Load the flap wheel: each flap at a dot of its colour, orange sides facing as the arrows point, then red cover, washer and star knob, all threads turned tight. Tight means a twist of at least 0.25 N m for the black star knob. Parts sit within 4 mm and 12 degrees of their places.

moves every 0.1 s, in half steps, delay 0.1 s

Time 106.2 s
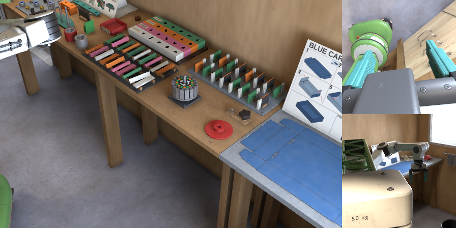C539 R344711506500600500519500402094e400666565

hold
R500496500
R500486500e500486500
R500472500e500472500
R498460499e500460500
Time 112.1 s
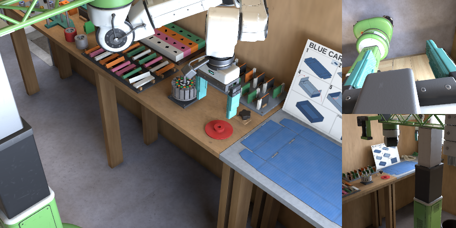C539 R531675479500600500568500426094e547630559

B515477512
B512482509
B508487507
B505491504
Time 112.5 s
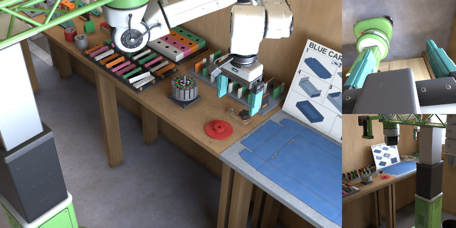C539 R543675481500600500570500429094e557630561

hold
hold
hold
hold
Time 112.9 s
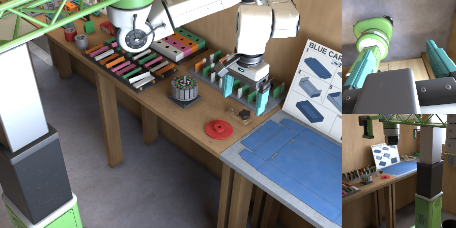C539 R546675481500600500571500430094e559630562

hold
hold
R497504508
R495508521
R491516540
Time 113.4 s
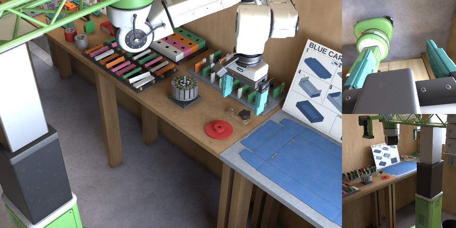C539 R545676482500600500571500429094e559630562

R487524557
R482532578
R478540594
R475544605
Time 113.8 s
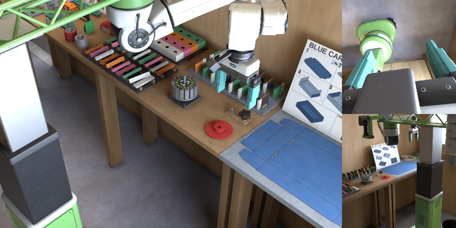C539 R542681496500600500571500430094e558633574

R476546608
R475546609500502500500e451538612
R475546609e440540614
R475546609
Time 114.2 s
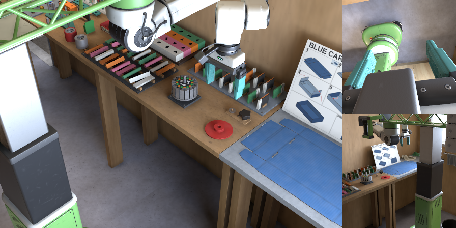C539 R537691519500600499570499429094e550642597

R476548610
R475548609
R475546609
R475546609502502501500e361542598
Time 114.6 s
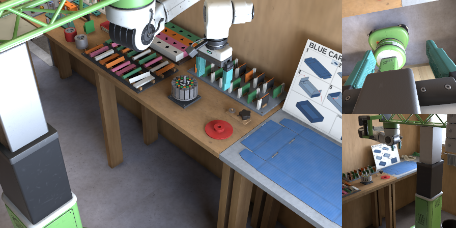C539 R532701542500600499570499429094e532653621

R475546609e340518588
R475546609
R475546612e324534550
R476546610e326550529
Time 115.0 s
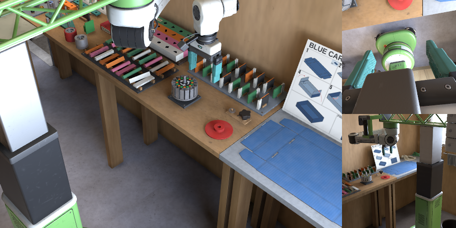C539 R526712565500600499570500428094e499661639

R474544611e331556508
R475546609e341546494
R475546609e355512484
R476544608503502500500e374498478
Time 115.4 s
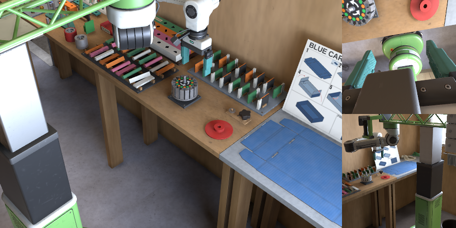C539 R521722588500600499570499428094e462672642

R477542603e396502474
R481536587e424508476
R485530567e449504482
R490518546500500500500e470506487
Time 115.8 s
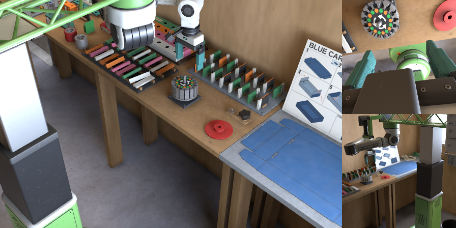C539 R516730608500600500569500428094e440673637

R494510530e484506491
R498504513e492500497
hold
hold
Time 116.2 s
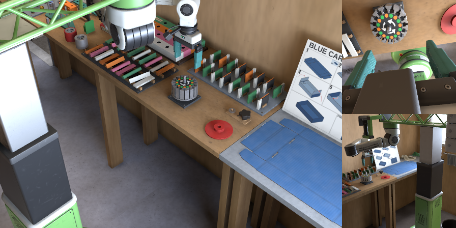C539 R515732613500600500569500428094e435673635

hold
hold
hold
R501498498
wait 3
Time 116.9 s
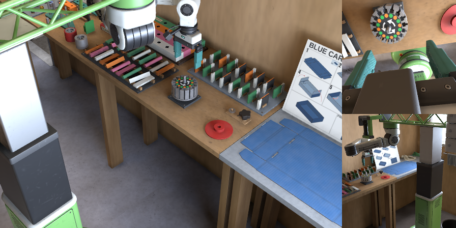C539 R515732613500600500569500428094e435673635

R504500512500500500460
R508502527500500500460
R514522554500500500460
R521548578
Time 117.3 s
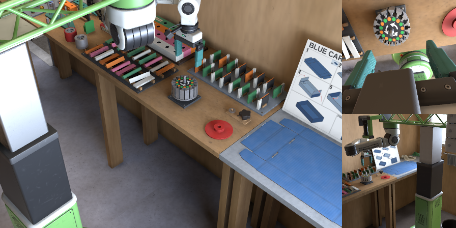C539 R516733617500600500569500428094e435673635

R530568604
R533576621501502498460e531530505
R536578630503502500460e540526509
R534578629503502500460e552530510
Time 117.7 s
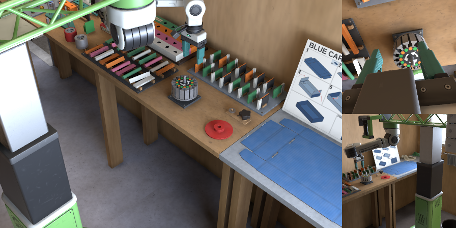C539 R522747640500600499569499427062e439679635

R530576614501500498466e553532508
R525570593501500498500
R517552566
R513534541
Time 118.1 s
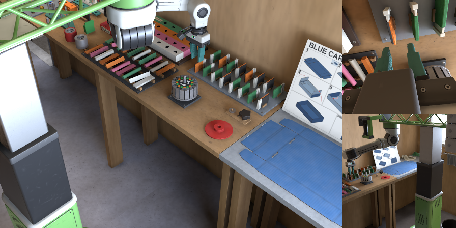C539 R528762662500600499568499427026e450685637

R506516519
hold
hold
hold
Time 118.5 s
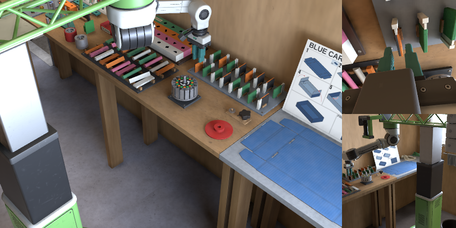C539 R529766666500600500568500427024e453688637

R502520501
R503540500
R501542498
R500528497502500501476
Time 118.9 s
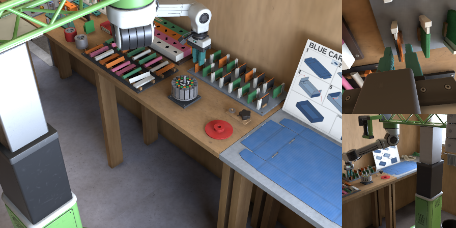C539 R529771666500600500568500427024e454690637

R500512500
hold
R500500500
hold
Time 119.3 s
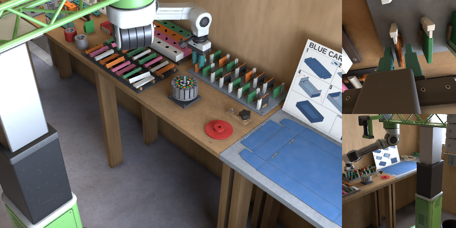C539 R529774666500600500568501427020e455692636

hold
hold
hold
R500496500
R500480500
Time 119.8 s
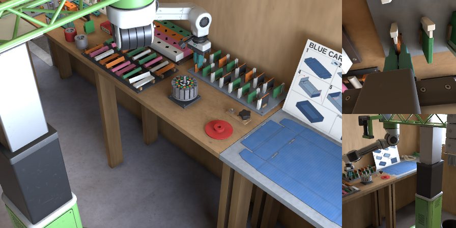C539 R529774666500600500568501427007e455692636

R498458496500502500500e490474508
R487428484498508499500e471456509
R474408467497516500500
R455414446496526502500
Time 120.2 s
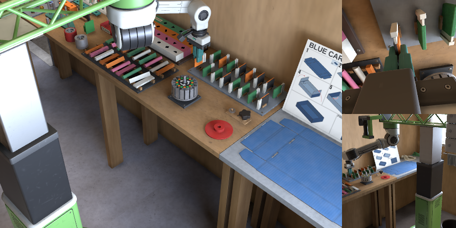C539 R527763664500600500565500424007e452687637

R438436425494538501500
R422466409494546501500e412474475
R413488398493552503500e413480468
R409498393492554504500e416484463
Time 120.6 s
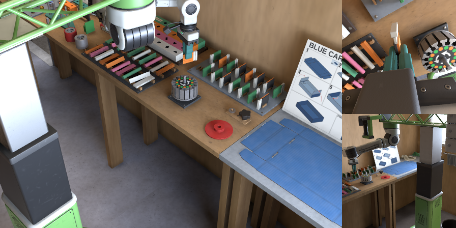C539 R514751647499600498542499409007e436679634

R411500394492552504500e423486461
R422502406495546504500e433484463
R436502424495538504500
R455506446495528504500
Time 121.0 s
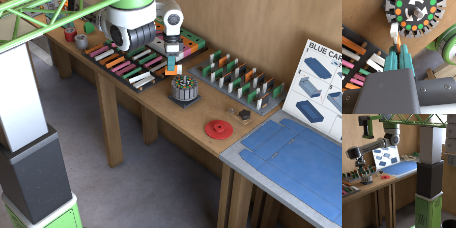C539 R497751627496600495508496400007e420676626

R472512466498518503500
R487516484
R496516495
R502510501
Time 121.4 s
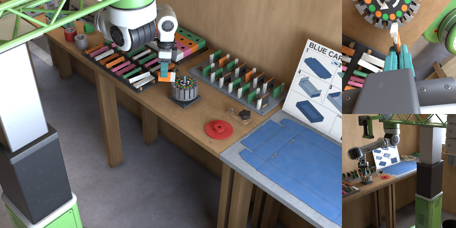C539 R492754621493600494497494400007e415675623

R505504506
R507502507
R507502505
R502506501502500497500
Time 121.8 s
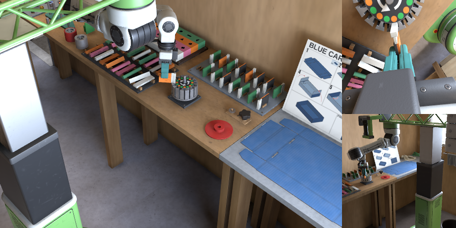C539 R492755621493600494497493400007e416676623

R498512499506500495500
hold
hold
R500500500
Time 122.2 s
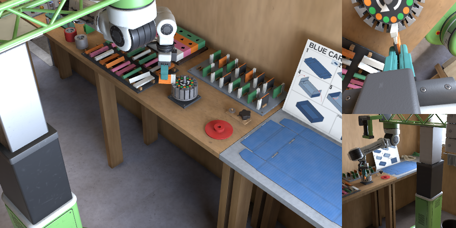C539 R492757621495600496496496400007e415677622

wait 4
R499500502
hold
hold
R497514500503498495500
